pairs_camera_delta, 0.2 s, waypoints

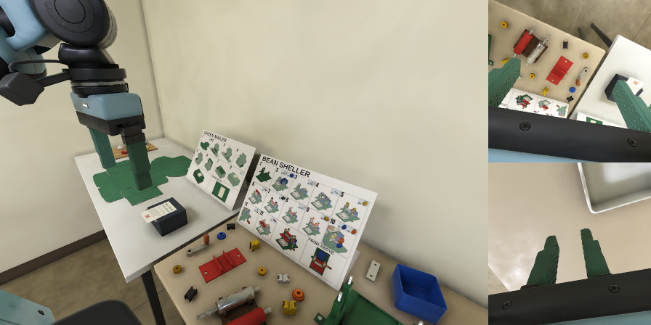R 406 451 200, 0 91 41, 78 -25 57, 28. L -197 12 332, 0 91 42, -80 -25 54, 110. Base. Head 37 25. Camera 1381, 0 -91 -42

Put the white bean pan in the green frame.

R: position x=+0 y=+0 z=-1 rotation rx=+0.2 ry=-0.1 rz=+0.0 | L: position x=-1 y=+0 z=-1 rotation rx=+0.1 ry=+0.0 rz=+0.1 | base forward=+18 left=+6 turn_left=+3.3
